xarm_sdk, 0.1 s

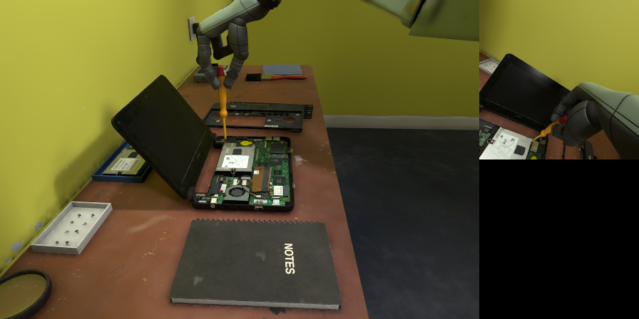R 370 505 170, 3 7 -100, 17 98 7, 4, tips 19 45 148, 31 66 149, 7 69 150, -14 52 67. Camera -289 379 359, 86 13 -49, 13 -99 -4
arm.set_servo_cartesian([370.4, 505.4, 169.6, 175.7, 1.0, 170.2])
arm.set_gripper_position(26)
arm.move_thumb(19.4, 44.6, 147.9)
arm.move_index(30.5, 65.8, 149.4)
arm.move_middle(7.3, 68.6, 149.6)
arm.move_ring(-13.5, 51.8, 67.4)

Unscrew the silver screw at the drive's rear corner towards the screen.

arm.set_servo_cartesian([369.1, 506.5, 169.5, 175.6, 1.5, 155.7])
arm.set_gripper_position(0)
arm.move_thumb(20.9, 61.4, 142.0)
arm.move_index(28.2, 56.1, 145.4)
arm.move_middle(8.1, 60.1, 145.9)
arm.move_ring(-13.5, 51.4, 67.7)
